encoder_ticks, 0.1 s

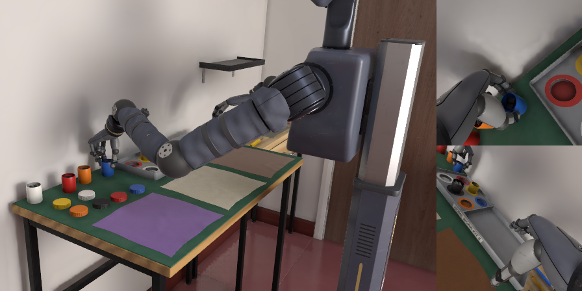R joints 70 84 -88 124 -133 27 -142, 496 -283 122, 27 12 -96, 87 41 29, 96, tips 15 -12 123, 21 106 124, 4 106 125, -13 107 122, -28 104 102. L joints 51 20 -41 69 30 -68 22, 704 168 43, 0 0 -100, -99 11 0, 32, tips 15 -22 124, 24 -69 126, 6 -70 125, -10 -40 62, -21 -40 56. Torso joints 651. Base. Camera -226 1129 541, 45 -84 -31, -87 -49 5
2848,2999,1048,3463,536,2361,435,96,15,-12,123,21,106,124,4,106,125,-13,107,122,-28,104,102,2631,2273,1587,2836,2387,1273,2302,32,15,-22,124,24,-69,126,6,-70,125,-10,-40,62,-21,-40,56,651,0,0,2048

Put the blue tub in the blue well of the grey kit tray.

2848,2999,1048,3463,536,2361,435,96,15,-12,123,21,106,124,4,106,125,-13,107,122,-28,104,102,2631,2273,1587,2837,2387,1273,2302,18,17,-42,120,23,-58,123,6,-60,122,-10,-40,59,-21,-40,54,651,0,0,2048
